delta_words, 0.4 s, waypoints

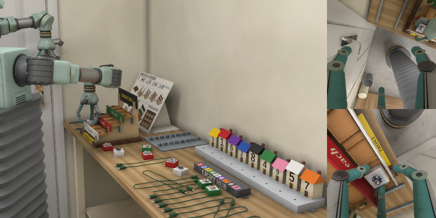R -376 587 2115, -3 100 -2, -83 -2 56, 61, tips 0 -39 146, 33 19 147, -33 20 147. L -603 326 2217, 0 100 0, 97 0 -24, 142, tips 0 82 147, 71 -41 147, -71 -41 147. Base. Camera 666, 0 24 97, 100 -1 0

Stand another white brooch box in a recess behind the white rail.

R right 6 up 45 near 20 cw 1 close 1t500499500i500500500m499500500 L right 0 B500500500
